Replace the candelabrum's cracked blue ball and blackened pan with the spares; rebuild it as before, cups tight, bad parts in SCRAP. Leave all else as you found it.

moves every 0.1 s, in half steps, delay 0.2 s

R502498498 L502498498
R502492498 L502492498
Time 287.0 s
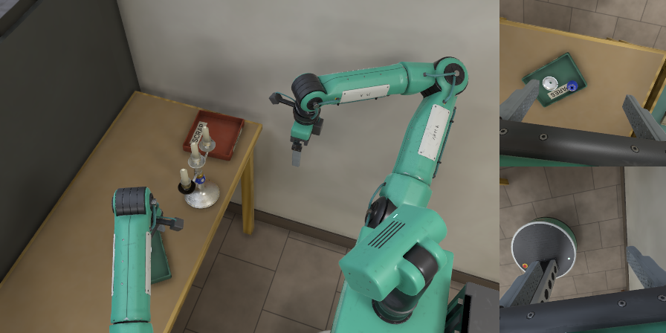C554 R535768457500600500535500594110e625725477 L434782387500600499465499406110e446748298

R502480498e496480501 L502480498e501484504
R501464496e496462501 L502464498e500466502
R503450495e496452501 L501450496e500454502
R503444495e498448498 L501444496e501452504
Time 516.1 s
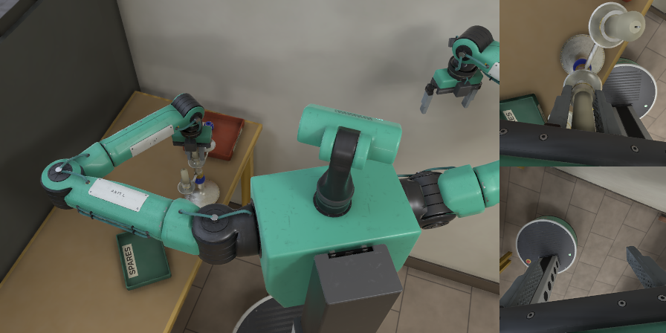C554 R631748475500600501599500516110e694706407 L456803476500600500596500471028e386747415

L500510498500556500500
L500510498500540500500
L500510498500538500500
L500510498500538500500
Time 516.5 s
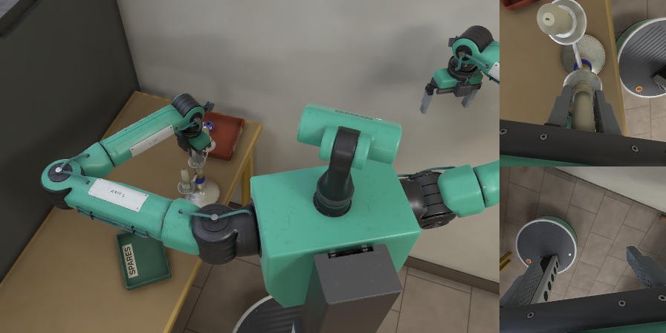C554 R631748475500600501599500516110e694706407 L456803476500600500567500426028e386747415

L500510498500542502500e500500502
L500510498500568502500e503496506
L500510498500596502500e500500502
L500510498500610502500e500502502
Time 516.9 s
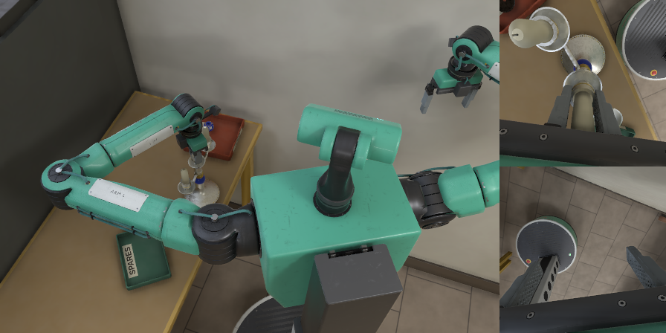C554 R631748475500600501599500516110e694705407 L456803476500600500541500409028e386746415

L500510498500608500500e503500504
L502510498500582500500
L502510498500556500500
L500510498500542500500
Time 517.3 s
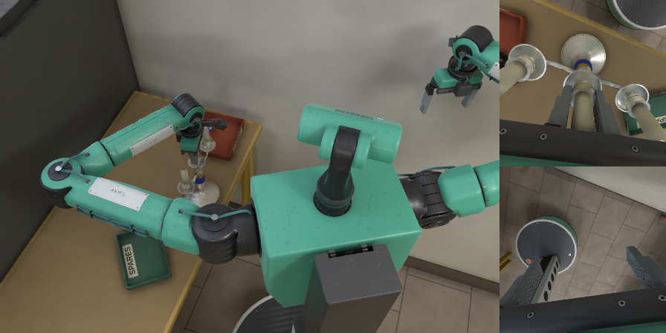C554 R631748475500600501599500516110e694705407 L456803476500600500468500405028e386746415

L500510498500538500500
L500510498500536500500
L500510498500542500500
L500510498500568502500
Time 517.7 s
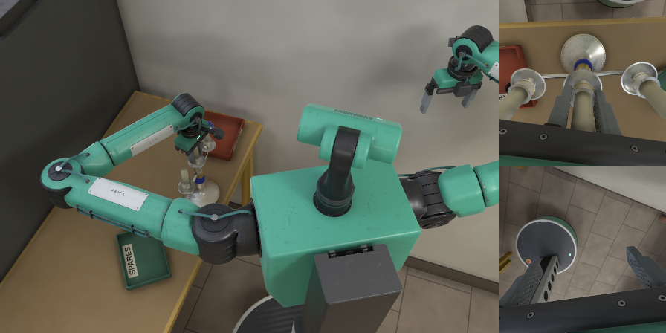C554 R631748475500600501599500516110e694705407 L456803476500600500441500419028e386746415

L500510498500590502500
L500510498500580500500e500496502
L500510498500556500500e503496504
L500510498500540500500
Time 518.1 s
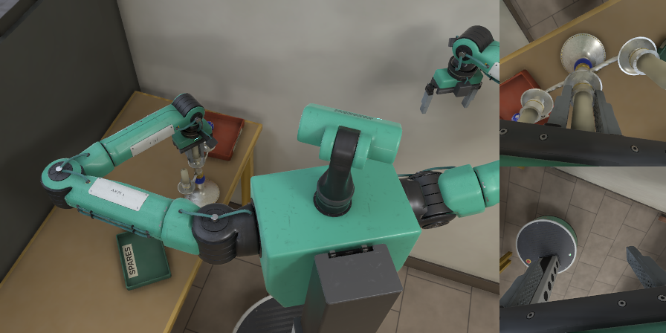C554 R631748475500600501599500516110e694706407 L456803476500600500409500459028e386746415

L500510498500538500500
L500510498500538500500
L500510498500542500500
L500510498500568500500
